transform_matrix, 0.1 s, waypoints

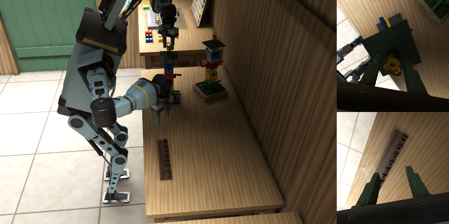R 346 -398 971, -1 0 -100, 77 64 0, 48. L 415 72 1125, -1 -1 -100, 74 -67 0, 42. Base. Camera 287 -1628 1968, 6 79 -61, 100 -8 -1
right matrix: -0.638 0.770 -0.007 0.346 0.770 0.638 0.001 -0.398 0.005 -0.004 -1.000 0.971; gripper: 0.048
left matrix: 0.670 0.743 -0.009 0.415 0.742 -0.670 -0.008 0.072 -0.012 -0.001 -1.000 1.125; gripper: 0.042
base: 0.000 0.000 0.000

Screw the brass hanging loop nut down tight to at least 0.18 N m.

right matrix: -0.643 0.765 -0.007 0.347 0.765 0.643 0.001 -0.398 0.005 -0.004 -1.000 0.972
left matrix: 0.062 0.998 -0.002 0.415 0.998 -0.062 -0.008 0.072 -0.008 -0.001 -1.000 1.125
base: 0.000 0.000 0.001
